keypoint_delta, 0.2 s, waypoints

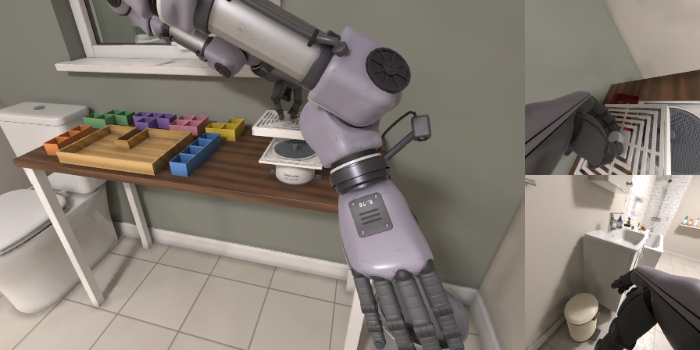R 169 293 223, 43 90 -5, -11 0 -99, 96, tips 15 -12 123, 26 105 124, 5 106 125, -16 106 122, -40 102 103. L 58 279 794, 0 100 0, -88 0 -47, 14, tips 15 -31 124, 22 -60 125, 5 -60 125, -12 -42 56, -28 -40 51. Base. Camera 427, -2 51 86, 100 3 0

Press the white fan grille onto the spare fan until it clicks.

R500500500t500500500 L518516422512501504489501492t506460478i498523490m500521488r500500500l500500499 B500500500
